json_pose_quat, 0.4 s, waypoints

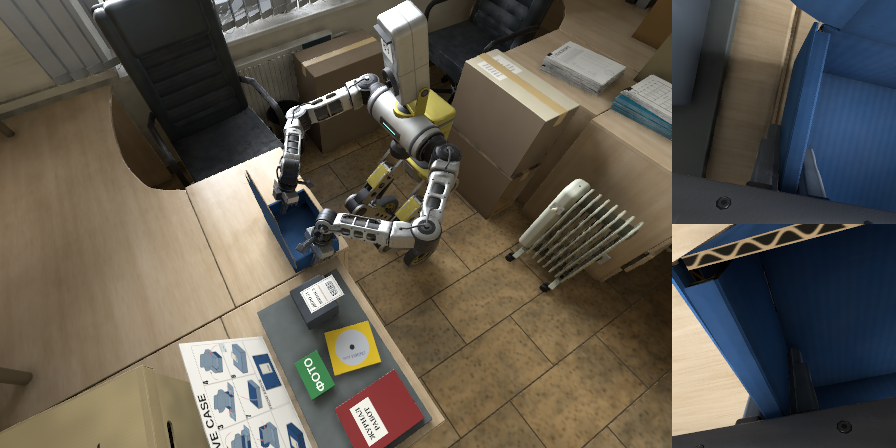R 557 -44 773, 33 -1 -94, 2 100 -1, 9. L 560 206 773, 33 -1 -94, -2 -100 0, 9. Base. Camera 715 689 1806, -25 -47 -85, -86 52 -4
{"right": {"position": [0.557, -0.044, 0.773], "rotation": [0.166, 0.008, 0.986, -0.005], "gripper": 0.009}, "left": {"position": [0.560, 0.206, 0.773], "rotation": [0.002, 0.986, -0.010, 0.168], "gripper": 0.009}, "base": [0.000, 0.000, 0.000]}

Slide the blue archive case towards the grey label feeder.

{"right": {"position": [0.557, -0.044, 0.772], "rotation": [0.167, 0.007, 0.986, -0.004], "gripper": 0.007}, "left": {"position": [0.560, 0.206, 0.772], "rotation": [0.000, 0.986, -0.009, 0.168], "gripper": 0.006}}
